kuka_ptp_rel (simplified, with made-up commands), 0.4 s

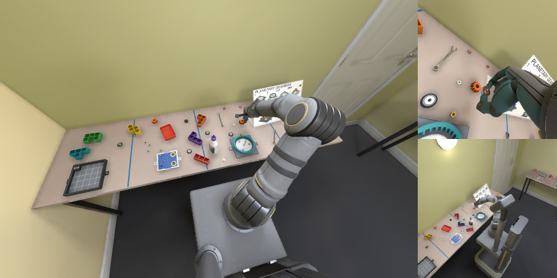R joints 60 32 39 111 -68 13 51, 511 -189 105, 1 -1 -100, 95 -32 1, 8, tips 15 24 90, 15 53 91, 5 38 53. Torso joints 473. Base. Camera 9 142 716, 55 -13 -82, -23 -97 0

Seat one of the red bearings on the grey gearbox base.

PTP_REL {A1 13.59, A2 -3.15, A3 0.30, A4 13.46, A5 -1.52, A6 -13.26, A7 -12.16}
GRIP(0.0)
